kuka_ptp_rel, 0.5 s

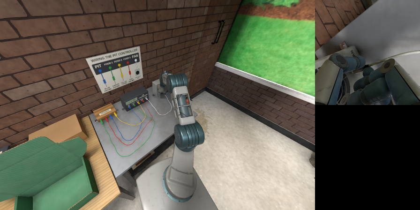R joints 39 -28 49 74 5 30 -133, 768 -240 56, 41 -15 -90, -41 85 -34, 1, tips 0 -18 159, -16 0 125, 0 2 149, 23 0 96. Torso joints 564. Base. Camera 14 132 738, 64 -27 -72, -39 -92 0

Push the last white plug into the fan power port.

PTP_REL {A1 -0.25, A2 0.28, A3 0.17, A4 -0.38, A5 0.13, A6 0.54, A7 0.03}
GRIP(0.0)
SET_thumb({thumb_x 0.0, thumb_y -3.2, thumb_z 2.0})
